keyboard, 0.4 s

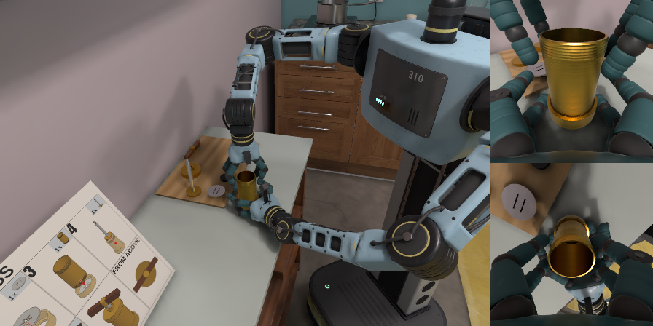R -34 607 733, 0 100 -1, 97 0 25, 54, tips 19 -35 131, 19 35 131, -19 35 131, -19 -36 131. L -34 662 731, -51 18 84, 85 0 52, 95, tips 19 55 131, 19 -56 131, -19 -38 134, -19 40 133. Base. Camera 694, -4 60 80, 100 6 0

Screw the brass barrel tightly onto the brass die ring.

R> x17 thumb 0 10 -1 index 0 -15 -2 middle 0 -15 -2 ring 0 15 -2
